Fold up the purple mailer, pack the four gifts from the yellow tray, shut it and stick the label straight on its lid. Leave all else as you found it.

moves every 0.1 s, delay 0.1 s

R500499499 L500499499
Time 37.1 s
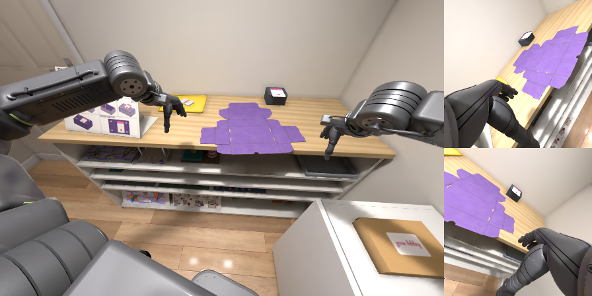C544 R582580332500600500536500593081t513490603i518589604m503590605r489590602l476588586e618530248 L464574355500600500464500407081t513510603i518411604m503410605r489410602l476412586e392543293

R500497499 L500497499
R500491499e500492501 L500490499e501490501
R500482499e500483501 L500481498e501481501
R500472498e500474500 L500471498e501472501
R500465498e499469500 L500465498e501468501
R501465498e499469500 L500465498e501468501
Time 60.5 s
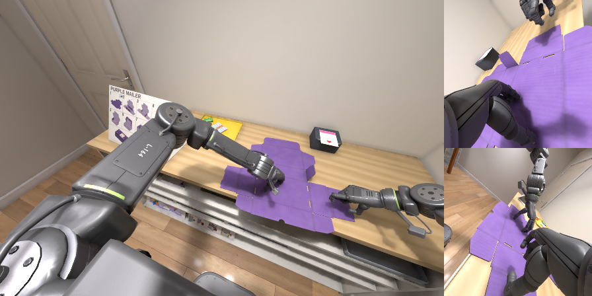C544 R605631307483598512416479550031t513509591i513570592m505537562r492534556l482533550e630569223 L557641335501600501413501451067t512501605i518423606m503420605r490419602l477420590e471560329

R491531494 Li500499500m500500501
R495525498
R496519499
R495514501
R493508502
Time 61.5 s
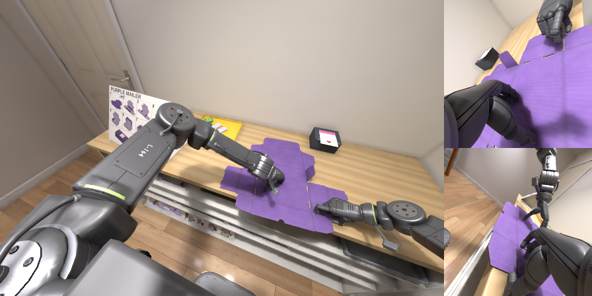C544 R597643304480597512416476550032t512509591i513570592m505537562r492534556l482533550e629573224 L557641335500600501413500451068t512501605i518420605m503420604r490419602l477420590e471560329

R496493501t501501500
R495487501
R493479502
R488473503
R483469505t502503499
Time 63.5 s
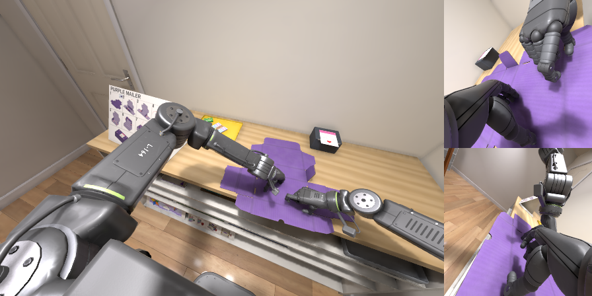C544 R571636311479597512417476549032t513509591i513570592m505537562r492534556l482533550e627572233 L557641335500600501413501451069t512501604i518420605m503420604r490419602l477420590e471560328

R547461504499500498500
R567470511498500497500
R582478515497500496500
R592493518497500496500e497499512
R598510519497500495500e493506527
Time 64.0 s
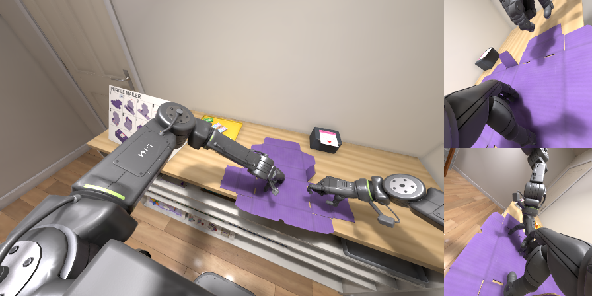C544 R590623313482598511416479550032t513509591i513570592m505537562r492534556l482533550e629566229 L557641335500600501413501451069t512501604i518420605m503420604r490419602l477420590e471560329

R590529517497500495500e488513536
R571547510497500495500e485521537
R547549504497500495500
R526541500
R513525500499500496500
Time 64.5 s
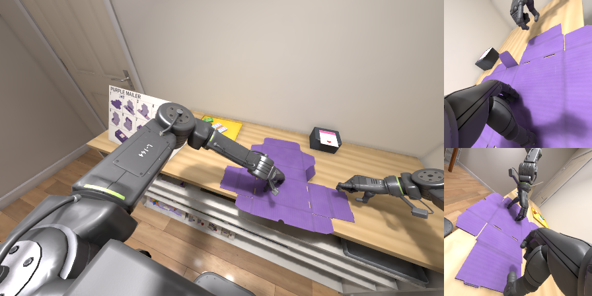C544 R621633318486599507415484550032t513509591i513570592m505537562r492534556l482533550e625571240 L557641335500600501413501451069t512502604i518420605m503421604r490419602l477420590e471560328

R505513500
hold
hold
hold
hold
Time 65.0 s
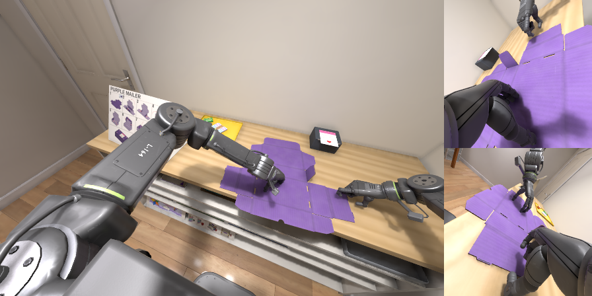C544 R625639318489599506415487550032t513509591i513570592m505537562r492534556l482533550e624574243 L557641335500600501413501451069t512502604i518420605m503420604r490419602l477420590e471560328

hold
R478498486504501501500
R457494472508502501500
R439491459512503502500
R432490455514503503500e515487430
R440501461512502503500
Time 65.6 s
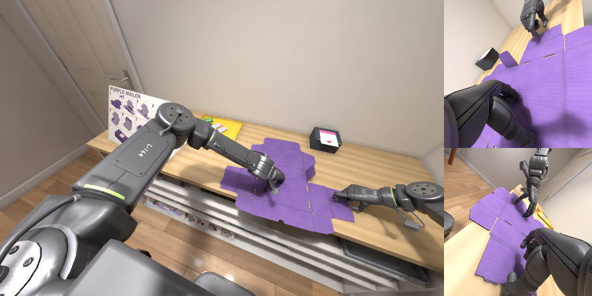C544 R616639313490599512415485551032t513509591i513570592m505537562r492534556l482533550e628572230 L557641335500600501413501451069t512502604i518420605m503421604r490419602l477420590e471560328

R453512472509501503500
R469519484
R482518492
R488513498
R489507501
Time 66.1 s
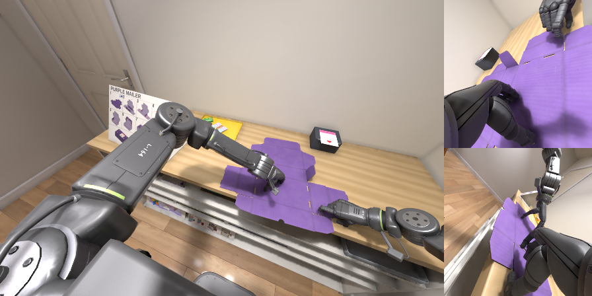C544 R599642303487596524417477550032t513509591i513570592m505537562r492534556l482533550e630571218 L557641335500600501413501451069t512501604i518420605m503420604r490419602l477420590e471559329

R489502503
R490502503
hold
Rt502500500
R496502501t502501500
